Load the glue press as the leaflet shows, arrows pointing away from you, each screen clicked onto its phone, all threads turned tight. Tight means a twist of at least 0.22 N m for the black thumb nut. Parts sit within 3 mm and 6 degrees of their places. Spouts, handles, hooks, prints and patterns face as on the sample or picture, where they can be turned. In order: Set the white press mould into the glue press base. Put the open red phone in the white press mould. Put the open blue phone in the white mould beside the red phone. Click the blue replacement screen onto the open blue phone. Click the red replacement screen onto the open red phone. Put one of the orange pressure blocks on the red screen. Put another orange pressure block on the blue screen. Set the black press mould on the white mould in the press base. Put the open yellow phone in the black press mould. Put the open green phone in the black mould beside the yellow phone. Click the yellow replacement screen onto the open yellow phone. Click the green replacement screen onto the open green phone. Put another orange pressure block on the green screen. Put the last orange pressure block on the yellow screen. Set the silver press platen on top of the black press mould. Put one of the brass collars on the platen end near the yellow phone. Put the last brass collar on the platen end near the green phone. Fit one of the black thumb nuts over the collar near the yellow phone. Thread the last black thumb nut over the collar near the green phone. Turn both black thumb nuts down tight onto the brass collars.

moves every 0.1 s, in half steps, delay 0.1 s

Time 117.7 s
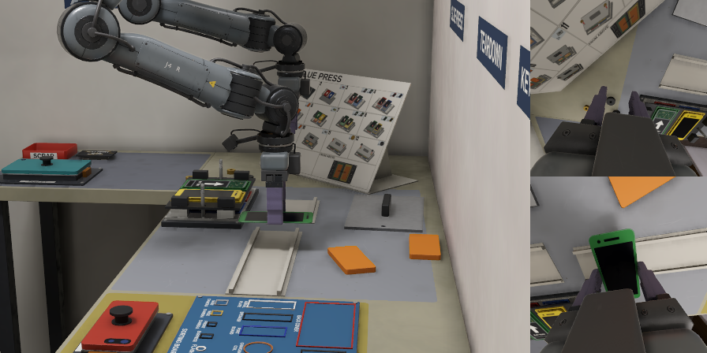C515 R502623657500600500490500401066e425535622 L515609766500600500486500401042e429531760

R463474592500502500500
R460480592
R458484595
R457488598
R459492597
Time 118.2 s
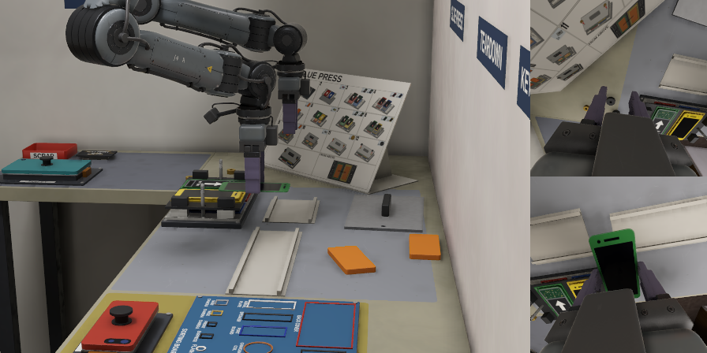C515 R492618680500600499489499401066e439538614 L515609767500600500486500401042e429531760

R458494595501502502500
R456496597
R457498598
R459502597
R459508594
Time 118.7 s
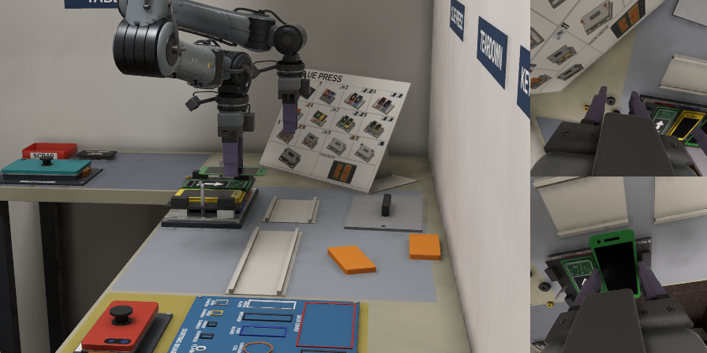C515 R480618710500600499488499401066e453544627 L515609767500600500486500401042e429531760

R462516590502502499500
R469528573
R477538552
R486536526
R496524508
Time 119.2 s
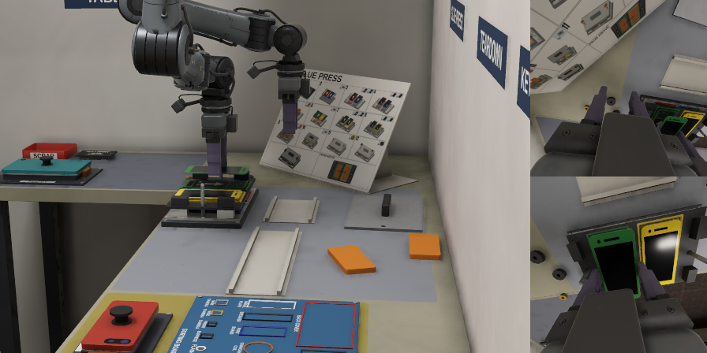C515 R472625727500600500487500401066e453545644 L515609767500600500486500401042e429531760

R500512500
hold
hold
hold
hold
hold
